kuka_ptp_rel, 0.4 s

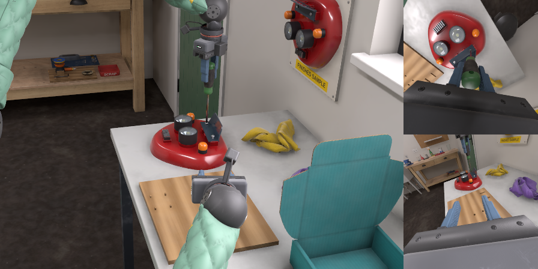R joints 70 25 -64 108 -70 43 -32, 669 209 963, -16 95 -27, 99 16 -1, 50. L joints -4 137 -20 100 -44 66 142, 597 716 996, -1 0 -100, 50 87 0, 32. Torso joints 462. Camera 741 -808 1608, -9 88 -47, 99 12 4

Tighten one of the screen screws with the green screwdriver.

R: PTP_REL {A1 0.01, A2 -0.04, A3 -0.02, A4 -0.05, A5 0.00, A6 0.01, A7 0.00}
L: PTP_REL {A1 0.06, A2 -0.15, A3 -0.24, A4 0.03, A5 -0.12, A6 -0.14, A7 -0.12}
L: GRIP(0.1)
